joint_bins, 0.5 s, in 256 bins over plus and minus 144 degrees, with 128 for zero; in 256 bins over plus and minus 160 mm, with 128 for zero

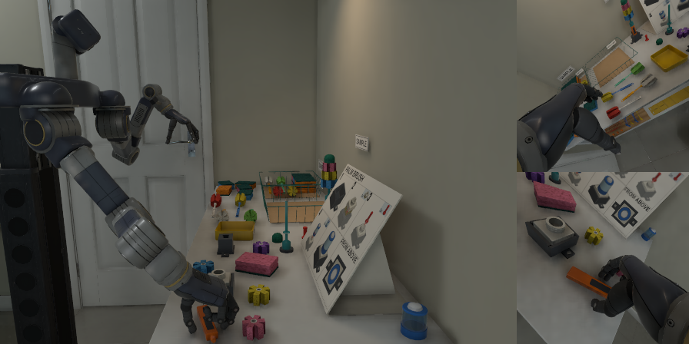R joints 21 45 51 65 5 -96 -77, 483 -471 776, -3 12 -99, 95 30 1, 46, tips 15 16 124, 24 77 126, 7 77 125, -10 40 66, -22 39 60. L joints -82 -66 147 121 87 -113 7, 292 406 1070, 0 0 -100, -100 0 0, 96, tips 15 12 123, 21 -106 124, 4 -106 125, -13 -107 122, -28 -104 102. Torso joints 535. Base. Camera 572 -1153 1204, 3 98 -17, 100 -3 -2

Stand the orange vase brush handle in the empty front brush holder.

128 128 128 128 128 128 128 94 128 133 128 128 124 128 128 124 128 128 128 128 128 128 128 128 128 128 128 128 128 128 255 128 128 128 128 128 128 128 128 128 128 128 128 128 128 128 128 128 128 128
